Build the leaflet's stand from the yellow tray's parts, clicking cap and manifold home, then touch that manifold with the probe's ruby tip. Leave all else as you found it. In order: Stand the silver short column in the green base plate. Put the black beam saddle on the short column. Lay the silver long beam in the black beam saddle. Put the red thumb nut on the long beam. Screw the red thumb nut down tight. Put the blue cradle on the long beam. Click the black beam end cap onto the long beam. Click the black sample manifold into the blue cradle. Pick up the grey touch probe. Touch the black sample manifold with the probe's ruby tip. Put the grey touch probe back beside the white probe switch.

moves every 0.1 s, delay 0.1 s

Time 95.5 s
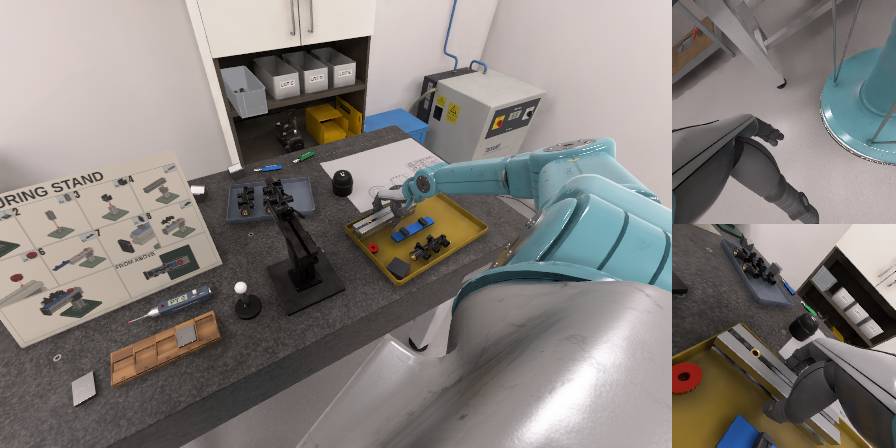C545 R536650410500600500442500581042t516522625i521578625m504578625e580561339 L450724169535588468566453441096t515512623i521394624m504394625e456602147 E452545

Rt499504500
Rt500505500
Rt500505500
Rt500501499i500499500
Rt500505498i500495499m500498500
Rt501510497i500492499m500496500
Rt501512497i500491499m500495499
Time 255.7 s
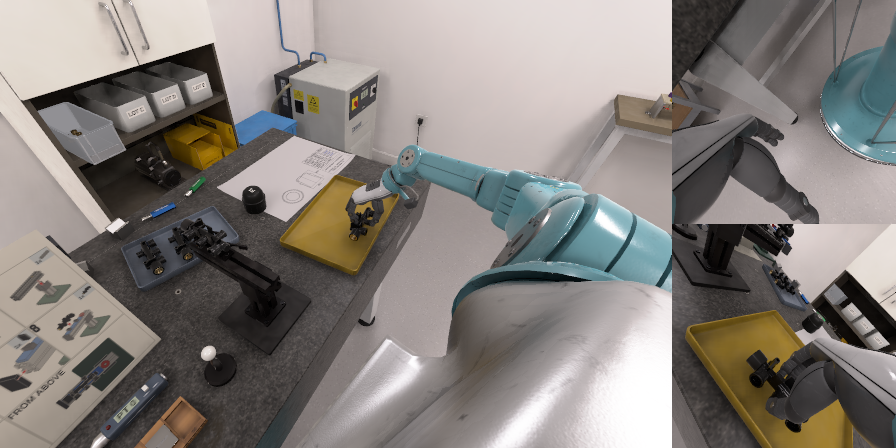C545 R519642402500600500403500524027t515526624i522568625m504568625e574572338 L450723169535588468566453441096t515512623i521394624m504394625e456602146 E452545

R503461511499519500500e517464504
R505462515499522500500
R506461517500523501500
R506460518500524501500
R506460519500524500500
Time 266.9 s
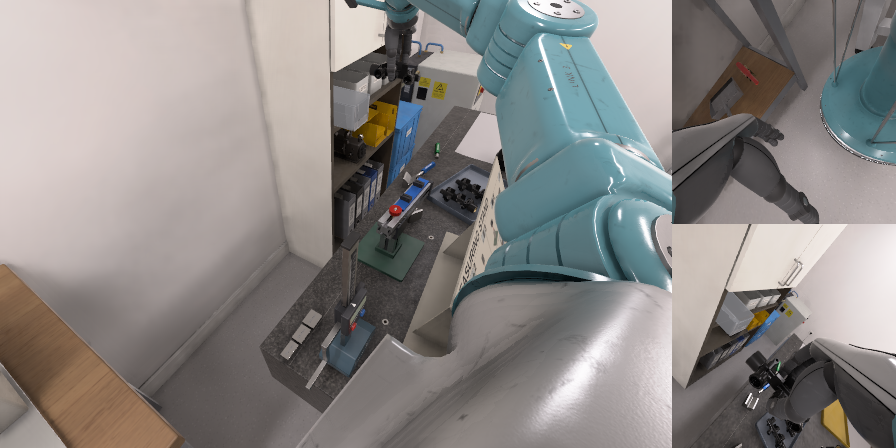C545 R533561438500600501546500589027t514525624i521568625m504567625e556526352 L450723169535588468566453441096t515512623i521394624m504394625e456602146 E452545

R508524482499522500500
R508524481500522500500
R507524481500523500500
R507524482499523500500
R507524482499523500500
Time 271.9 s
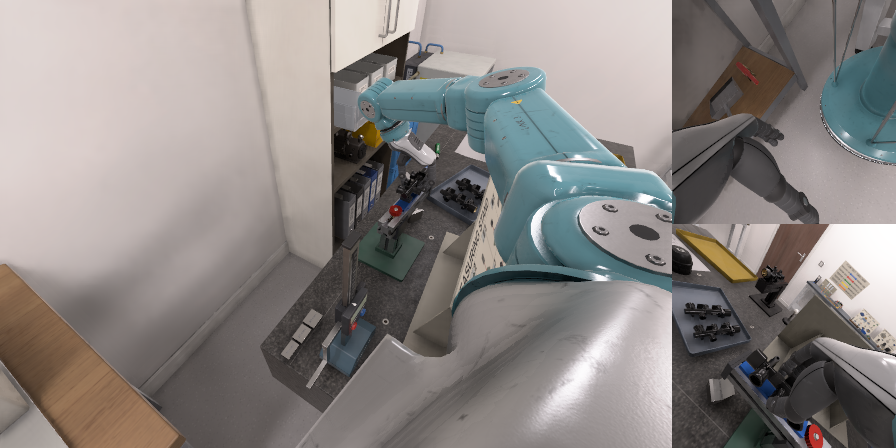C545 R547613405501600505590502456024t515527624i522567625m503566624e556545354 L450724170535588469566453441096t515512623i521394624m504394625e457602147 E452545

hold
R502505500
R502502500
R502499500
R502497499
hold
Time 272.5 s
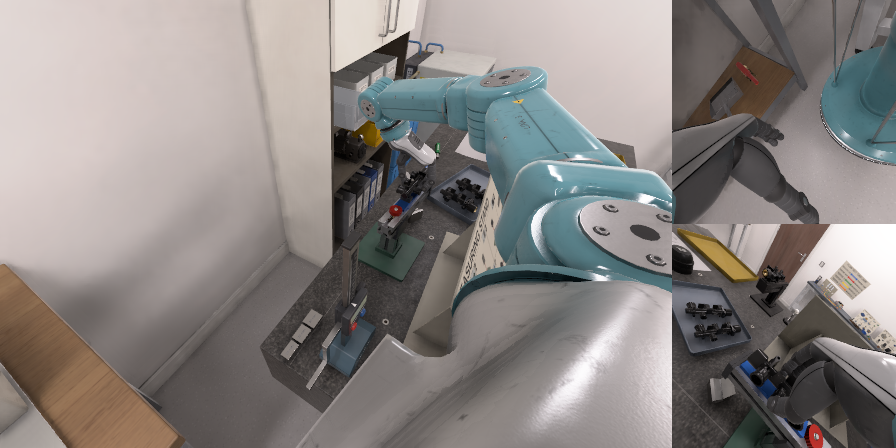C545 R547613405501600505590501456024t515528623i520568625m503566625e556545353 L450723169535588468566453441096t515512623i521394624m504394625e457602146 E452545

hold
R500499499500500500500
hold
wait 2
R500500500500500500500
hold
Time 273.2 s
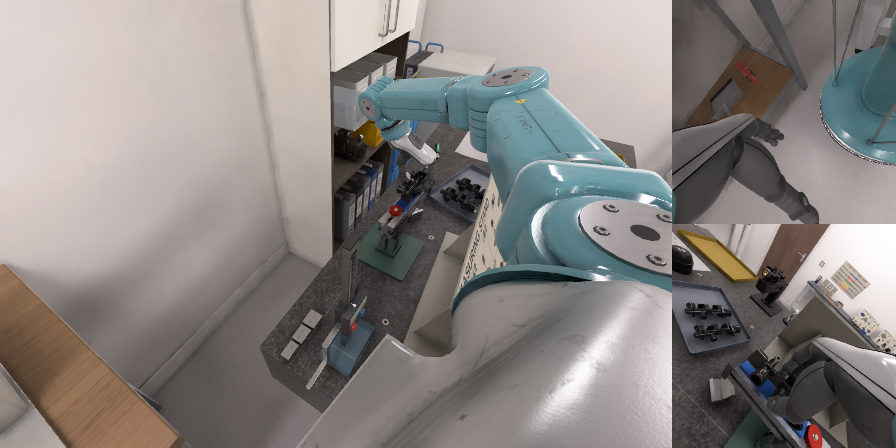C545 R547613405501600505590502456024t515528623i520568625m503567625e557544353 L450723169535588468566453441096t515512623i521394624m504394625e456602146 E452545

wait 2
R500499499t503529490i500478493
Rt501514496i500489497m501495498
Rt500499500i499500500m500500501
Ri500501500m500501500
Rt500499500i500502500m500502500
R500500500t500499500i500502500m500502499
Rt500498500i500503500m500503500
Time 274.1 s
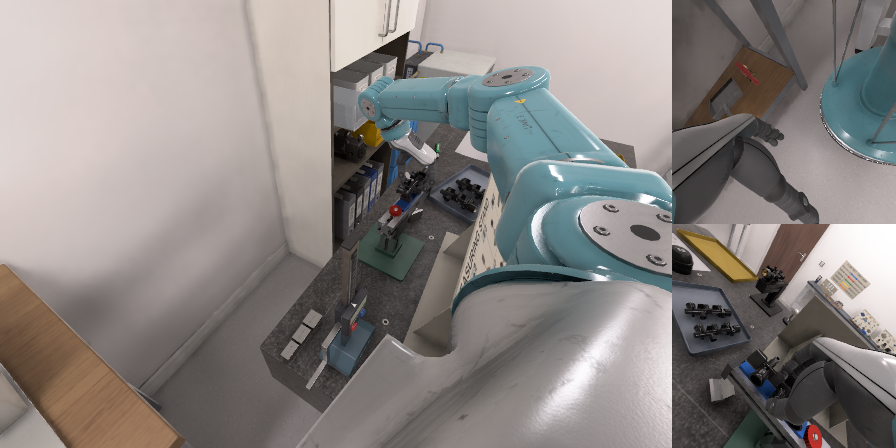C545 R547613405501600505590502456030t515525624i520570625m503569626e557544353 L450723169535588468566453441096t515512623i521394624m504394625e456602146 E452545

Rt500491500i500509500m500509500
Rt500485500i501511500m500512500
Rt500488501i501508500m501510500
Rt500494501
hold
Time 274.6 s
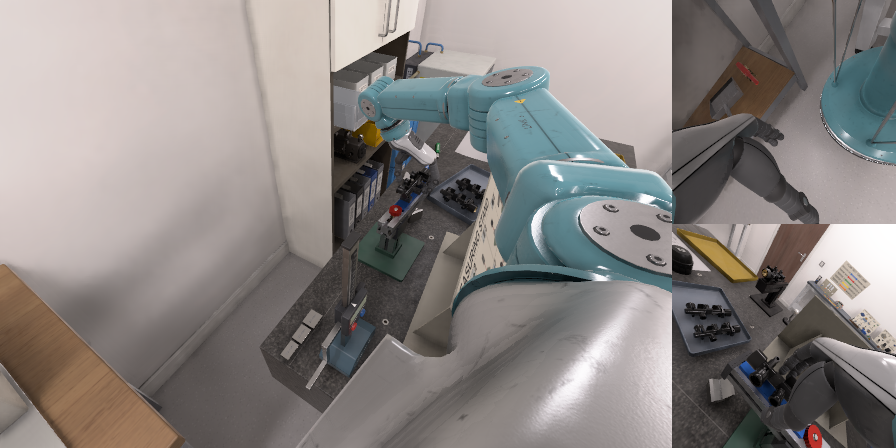C545 R547613405501600505590502456054t515511624i520581625m504581626e557544353 L450723169535588468566453441096t515512623i521394624m504394625e456602146 E452545

Rt500501500
R501492500
R502480500500500499500t500502500m500499500
R505469501499499499500t500505500i500495500m500495500
R511463504499497500500
R521462508499494500500t500505500m500495500
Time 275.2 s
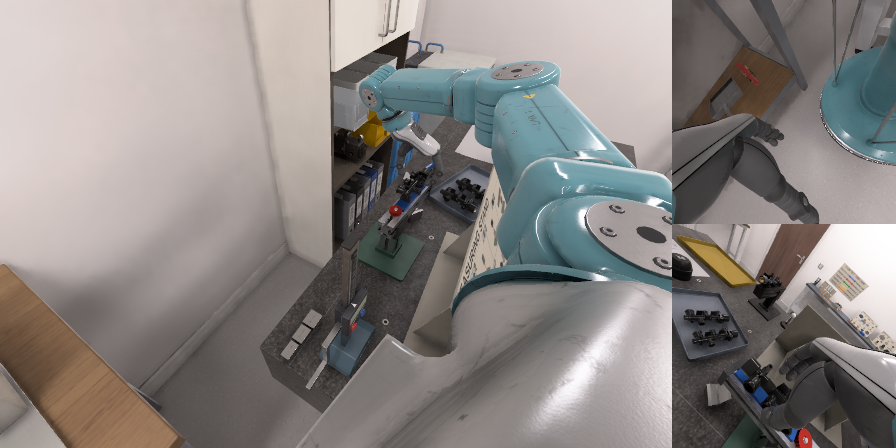C545 R548605405502600505590501457052t515513625i521581625m504580626e559542353 L450723169535588468566453441096t515512623i521394624m504394625e456602146 E452545

R533466512499493500500t500504500i500498500m500498500
R539469514498492500500t501514498i500491499m500495499
R541471515498492500500t500503500i500497500m500498500
R540472515498493500500t500498500i501500500m500501500
R539474514499493499500m500502500
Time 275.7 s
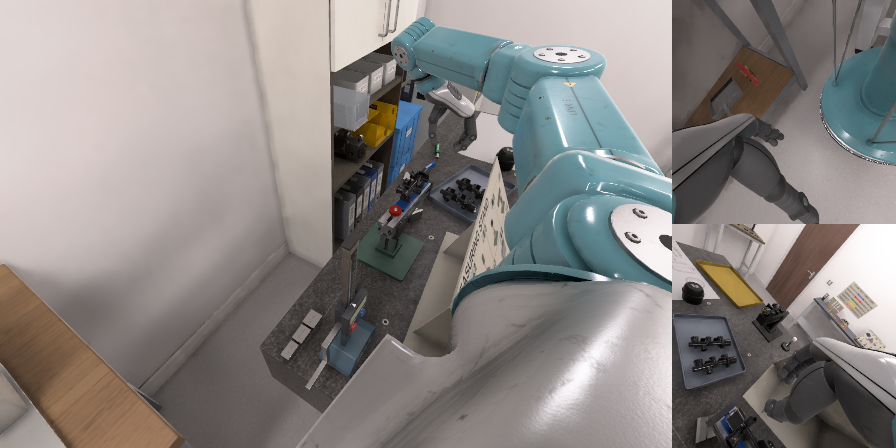C545 R562589410500600502594501467035t516523624i521573625m504574625e566537350 L450723169535588468566453441096t515512623i521394624m504394625e456602146 E452545

R533478512500494499500
R525484509500495499500i500501500
R514491506
R505497503
R501499501
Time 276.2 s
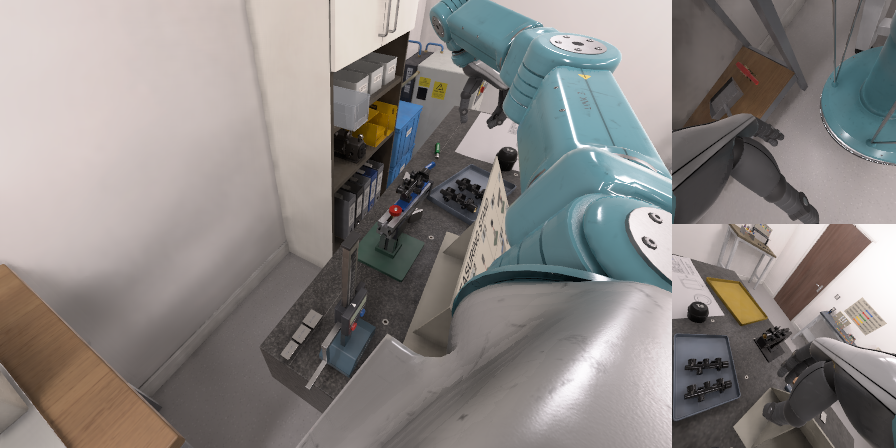C545 R580577416500600500597500477042t515518624i521575625m504575625e566534350 L450723169535588468566453441096t515512623i521394624m504394625e456602146 E452545

R500500500500500500500
hold
hold
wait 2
R499500501
hold
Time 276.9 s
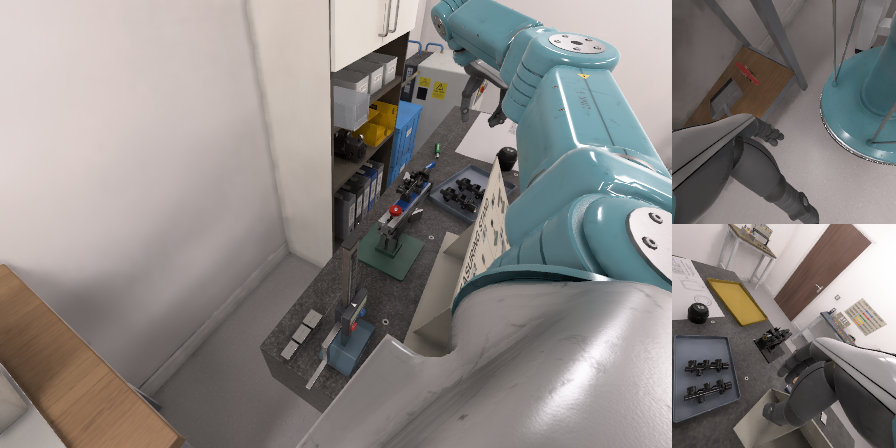C545 R580577416500600500597500477042t515518624i521575625m504575625e566534350 L450723169535588468566453441096t515512623i521394624m504394625e456602146 E452545

hold
hold
B500500498
B500500489
B500500474
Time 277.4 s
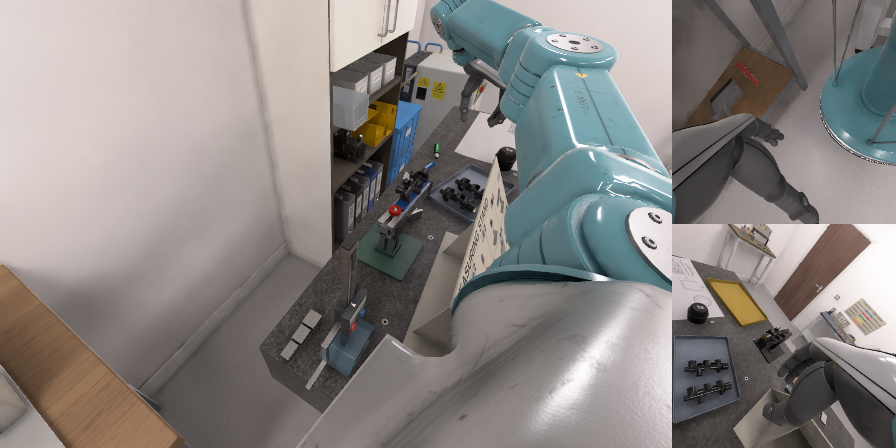C545 R580577417500600500597500477042t515518624i521575625m504575625e565534350 L450723169535588468566453441096t515512623i521394624m504394625e457602146 E452545

B500500458
B500500445
B500499437
B500499435
B500500438
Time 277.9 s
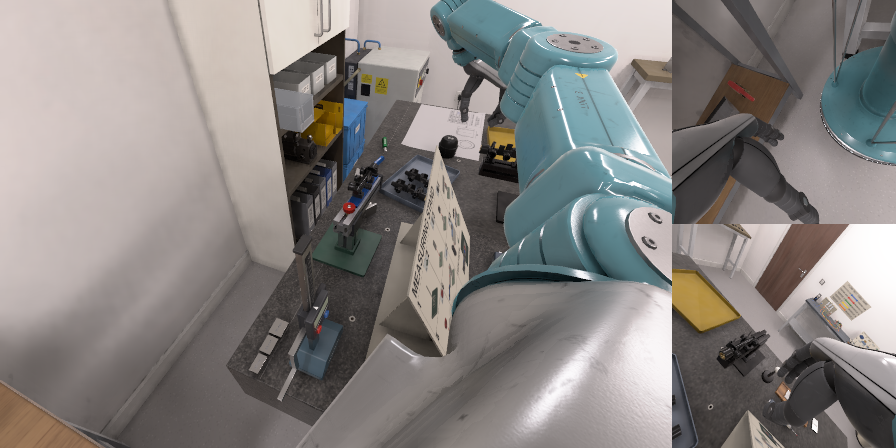C545 R580577417500600500597500477042t515518624i521575625m504575625e566534350 L450723169535588469566453441096t515512623i521394624m504394625e457602146 E452545

B500500447
B501500460
B501500475
hold
R500500500
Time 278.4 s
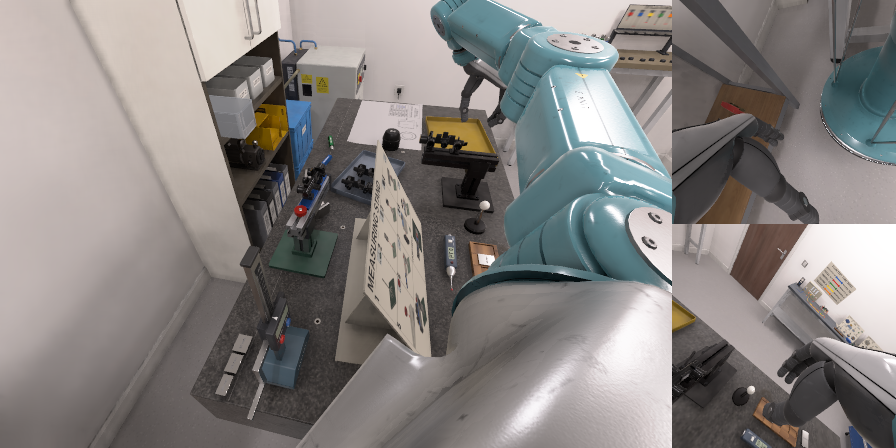C545 R580577417500600500597500477042t515518624i521575625m504575625e565534350 L450723169535588468566453441096t515512623i521394624m504394625e457602146 E452545

hold
hold
hold
R499510492
R497521483
R497532474
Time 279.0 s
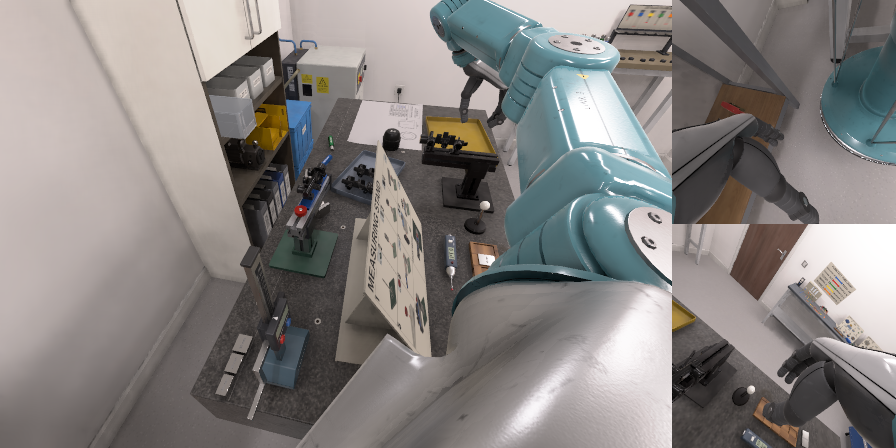C545 R580578416501600500597500478042t515518624i521575625m504575625e568535349 L450723169535588468566453441096t515512623i521394624m504394625e457602146 E452545

R496540468
R495544465
R494545465
R495545465
R495546466
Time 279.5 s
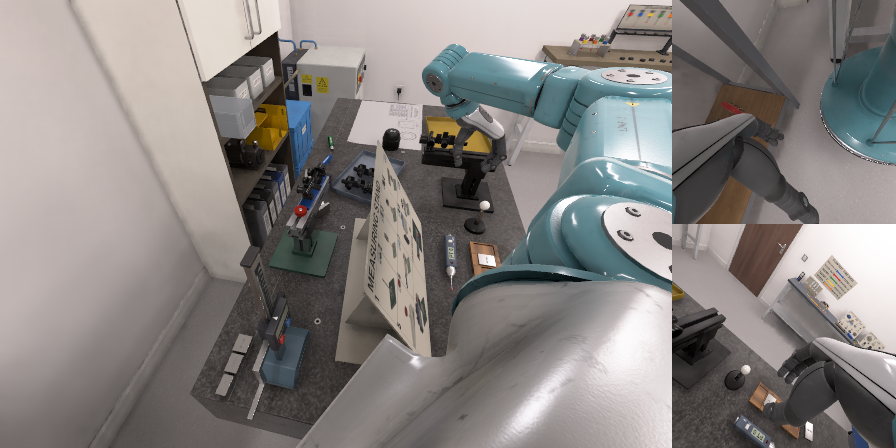C545 R578596401501600501597499478042t515518624i521575625m504575625e583541341 L450723169535588468566453441096t515512623i521394624m504394625e456602146 E452545

R495547468
R495548470
R496548473
R497547478
R498539485
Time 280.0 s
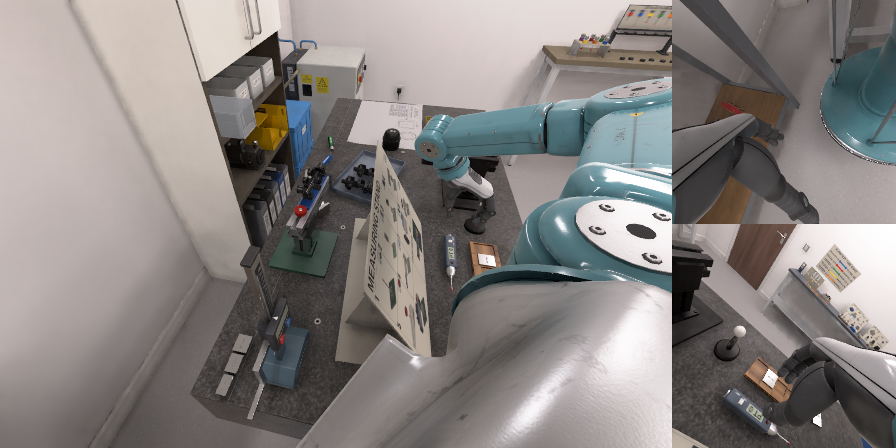C545 R575624383501600500597499478042t515518624i521575625m504575625e587543338 L450723169535588468566453441096t515512623i521394624m504394625e456602146 E452545

R499529492
R500515497500500501500
hold
R500500499
hold
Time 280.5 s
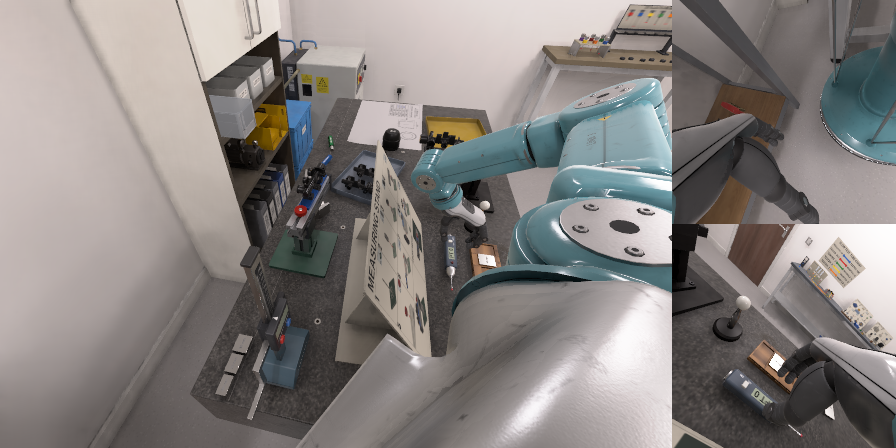C545 R574637379500600500597500477042t515518624i521575625m504575625e584545340 L450723169535588468566453441096t515512623i521394624m504394625e456602146 E452545

R500502500
R500510501
R500520501
R500525501
R500525500
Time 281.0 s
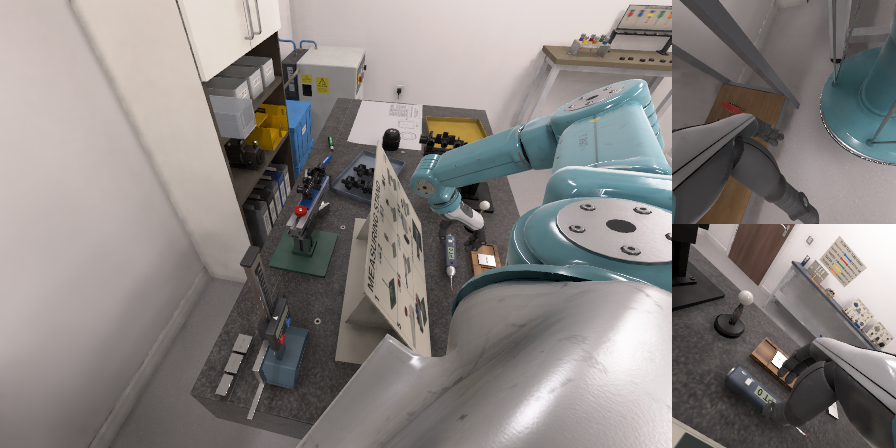C545 R574641379500600500597500478042t515518624i521575625m504575625e582546342 L450723169535588468566453441096t515512623i521394624m504394625e456602146 E452545

R501522500
R500518500
R500510500
hold
hold
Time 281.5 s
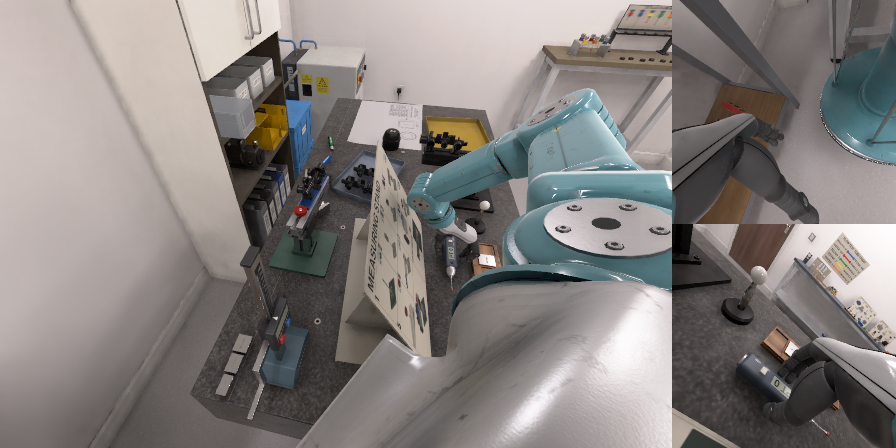C545 R574652379500600500597500478042t515518624i521575625m504575625e576550345 L450723169535588468566453441096t515512623i521394624m504394625e456602146 E452545

Rt500503500i500497500m500498500
Rt500506500i500495500m500495500
hold
Rt500505500i500495500m500495500
Rt500504500i500495500m500495500
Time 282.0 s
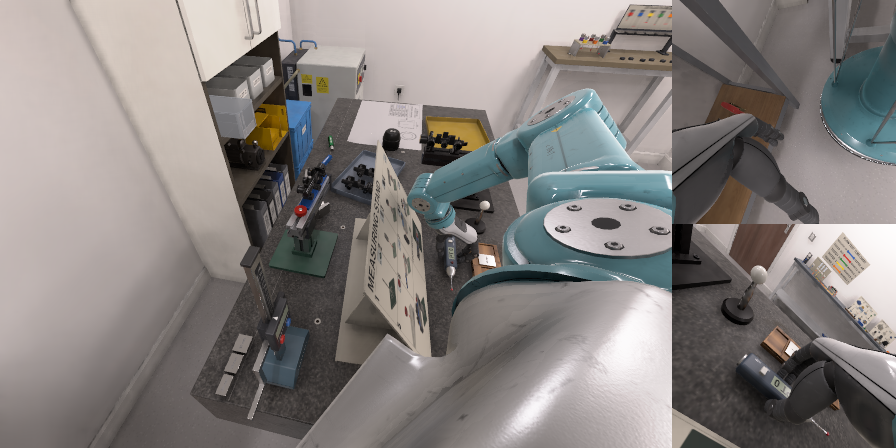C545 R574652379500600500597500478032t515523624i521570625m504571625e576550345 L450723169535588468566453441096t515512623i521394624m504394625e456602146 E452545

Rt500504500i500495500m500495500
Rt500504500i500495500m500495500
Rt500499500i500497500m500495500
Rt500504499i500498499m500499500
Rt500509498i500496499m500499499
Rt501516496i499493498m500498499
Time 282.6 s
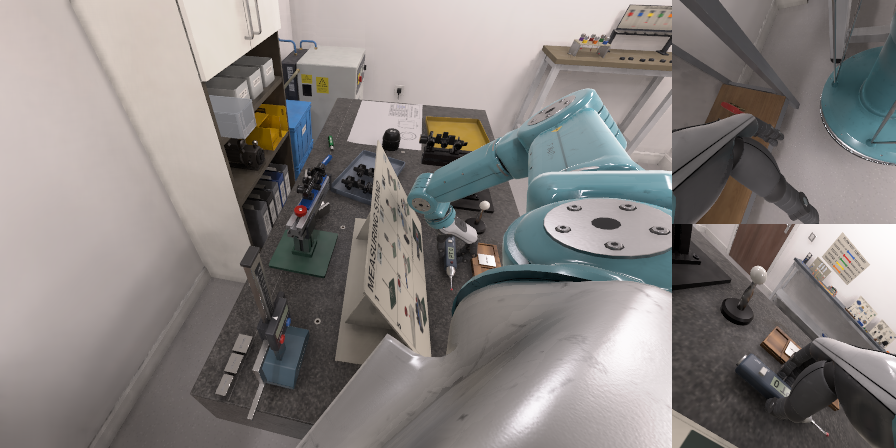C545 R574652379500600500597500478026t515525625i521565626m504565626e576550345 L450723169535588468566453441096t515512623i521394624m504394625e456602146 E452545

Rm500497498
R500500500i499491497m500495498
hold
hold
R500490500i500491498
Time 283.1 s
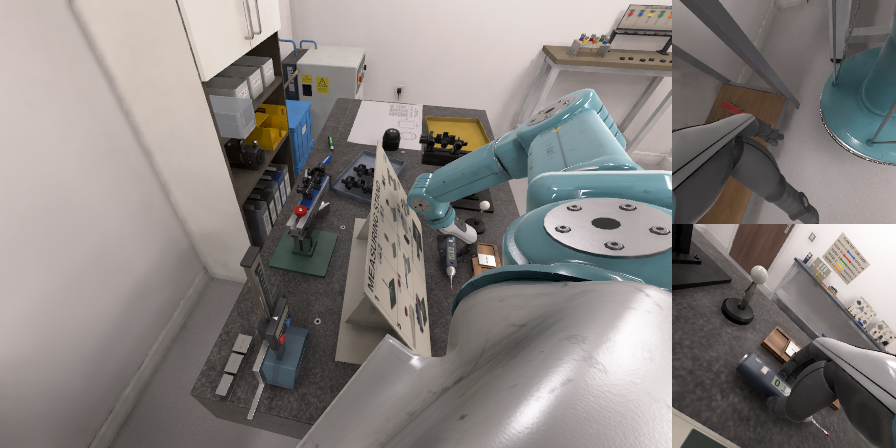C545 R574652379500600500597500478023t515527624i521565625m504566625e576550345 L450723169535588468566453441096t515512623i521394624m504394625e456602146 E452545

R500478500
R500466501500498500500
R499458503500495500500
R497453509501489501500
R494450515502484501500
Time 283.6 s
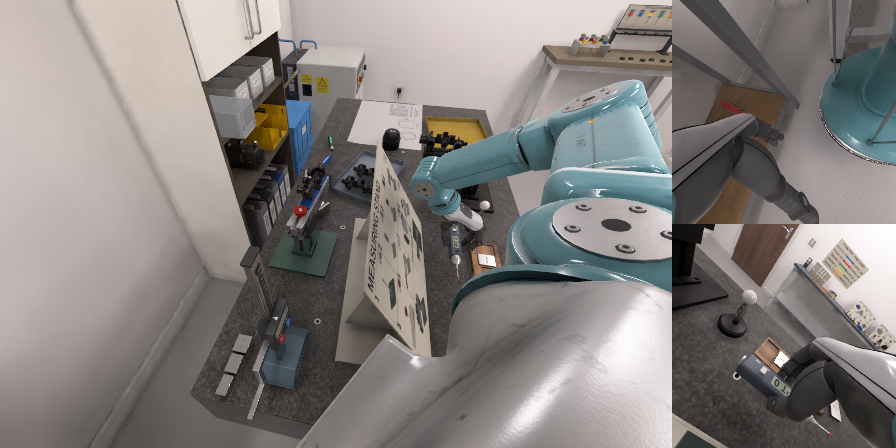C545 R574639379500600500598500481023t515527624i521565625m504566625e583545340 L450723169535588468566453441096t515512623i521394624m504394625e456602146 E452545

R492449518503481501500
R489449520503481502500e514496486
R486450521502481502500e510499491
R483452522502482501500e505500496
R480453522503482501500
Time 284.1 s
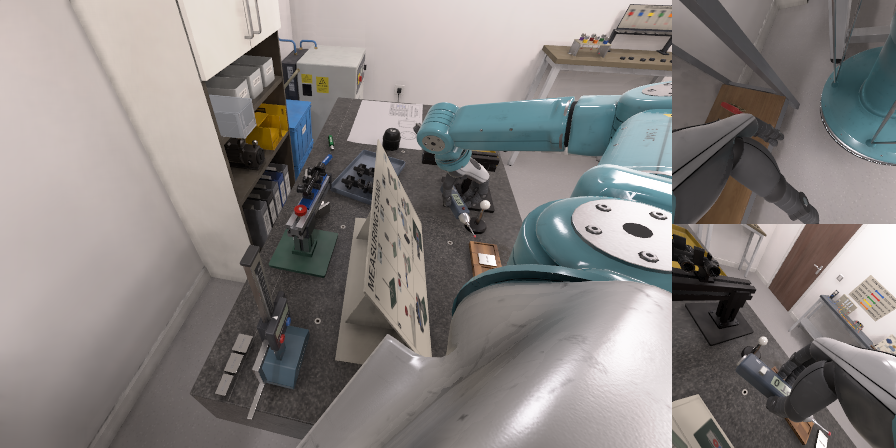C545 R569611389496600504599503514023t515527624i521565625m504566625e593541333 L450723169535588469566453441096t515512623i521394624m504394625e457601146 E452545

R477454522503483501500
R473456522502483501500
R470459523502484502500
R467462523502484502500
R464464522503485501500
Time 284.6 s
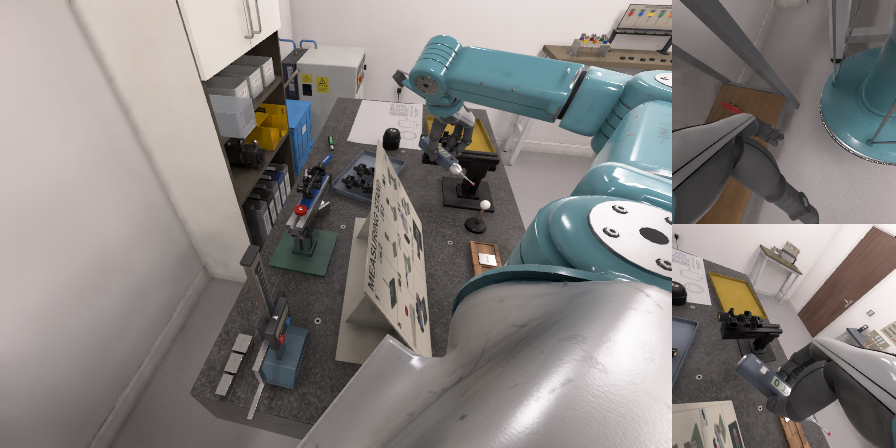C545 R556587401492600506590504544023t515527624i521565625m504566625e590540336 L450723169535588468566453441096t515512623i521394624m504394625e457601146 E452545

R460468521503485501500
R457472521502485501500e473492520
R454477520502486501500e470489518 Le500499503
R451481519502487501500
R449486518502487501500
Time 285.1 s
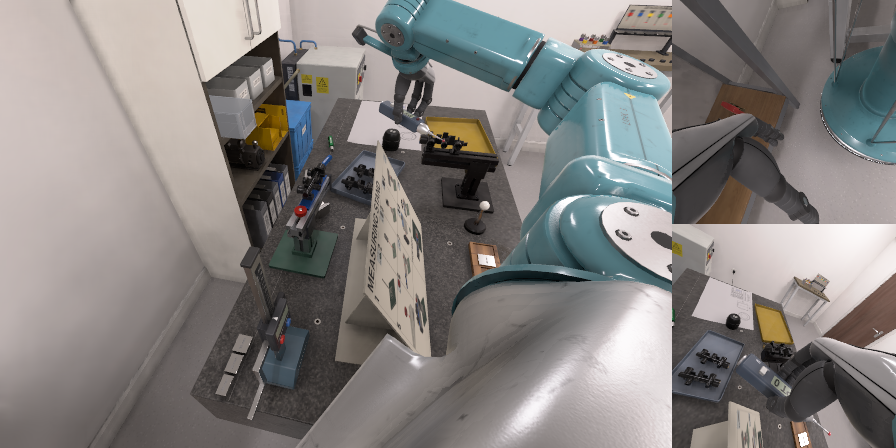C545 R537573411489599507576504565023t515527624i521565625m504566625e576537345 L450724169535588468566453441096t515512623i521394624m504394625e456602147 E452545

R447492517502487502500
R447498515503488502500
R447502514503488501500
R447508512502488501500e463496510
R447513511502489501500
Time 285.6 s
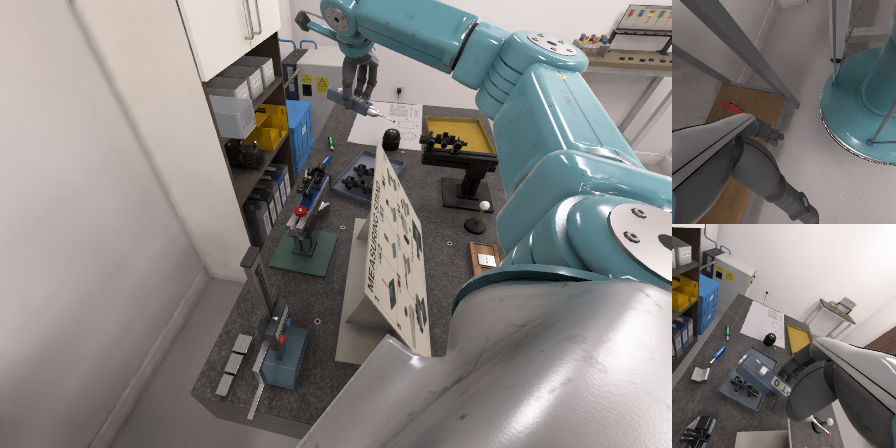C545 R506569421485599507557503582023t515527624i521565625m504566625e557535353 L450724169535588468566453441096t515512623i521394624m504394625e456602147 E452545

R448517509502490502500
R450523508502490502500
R453528507502491501500
R456533505502491501500
R461538504502491501500
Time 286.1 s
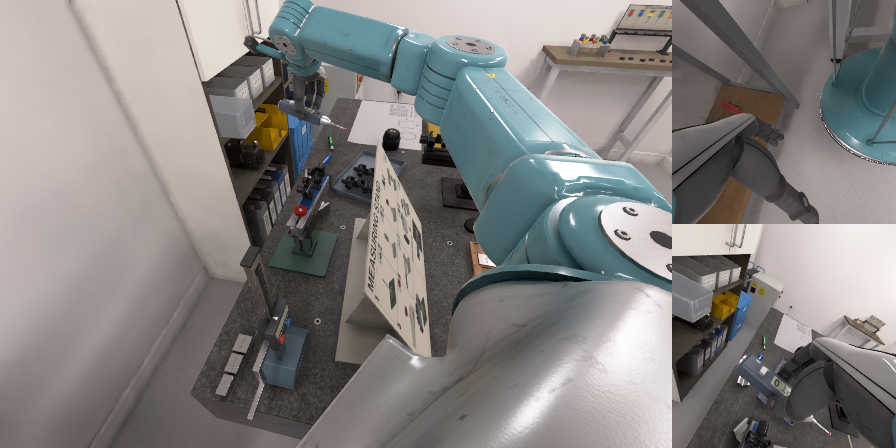C545 R481577426482598506542502591023t515527624i521565625m504566625e536537355 L450723169535588468566453441096t515512623i521394624m504394625e456602146 E452545

R469540503501492501500
R480535502501494501500
R490527501501496501500
R497515500
hold
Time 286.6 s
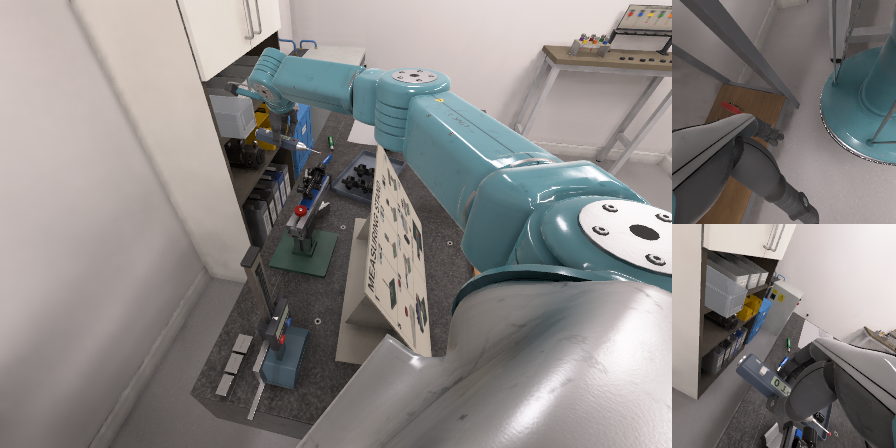C545 R464597427480598505528500596023t515527624i521565625m504566625e524545354 L450723169535588468566453441096t515512623i521394624m504394625e457602146 E452545

R500500500
hold
R500501500
R500506499
R500511499
R501512499
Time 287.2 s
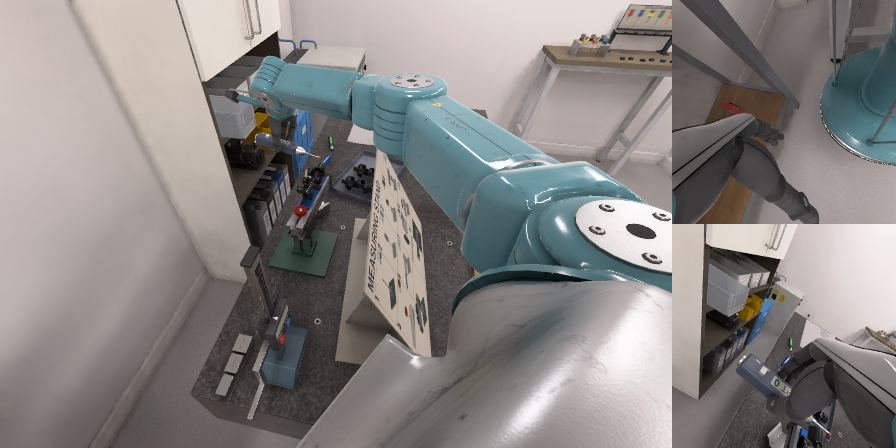C545 R464599427480598506528500596023t515527624i521565625m504566625e524546354 L450723169535588468566453441096t515512623i521394624m504394625e456602146 E452545

R501509500
R500506500
R500506500
hold
hold
